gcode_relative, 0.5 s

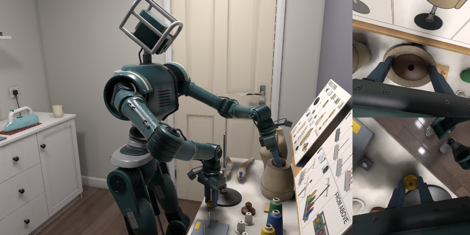R 349 -145 823, -1 1 -100, -84 54 1, 27. L 582 58 946, 38 3 -92, 5 -100 -1, 79. Base. Camera 607 -1141 1437, -36 90 -26, 93 36 -2

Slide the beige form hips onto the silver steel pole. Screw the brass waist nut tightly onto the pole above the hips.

T1 G91 G1 X-6.4 Y-26.9 Z98.0 A3.5 B0.2 C-7.7 S19.3
T2 G91 G1 X-45.9 Y-12.7 Z77.3 A0.0 B0.1 C0.4 S68.0
